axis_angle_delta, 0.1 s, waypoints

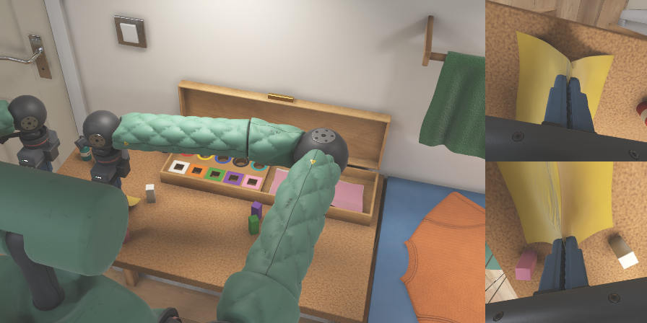R 568 210 886, 0 0 -100, 100 0 0, 2. L 571 409 885, 0 0 -100, 100 0 0, 2. Base. Camera -289 -382 1882, 71 21 -67, 29 -96 0

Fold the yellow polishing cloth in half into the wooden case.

right position: 0.0 -0.2 2.4; rotation: -0.70 0.59 0.41 0.3; gripper: 0.2
left position: 0.0 -0.2 2.5; rotation: 0.13 0.99 -0.01 0.2; gripper: 0.2
base: 0.0 0.0 0.0
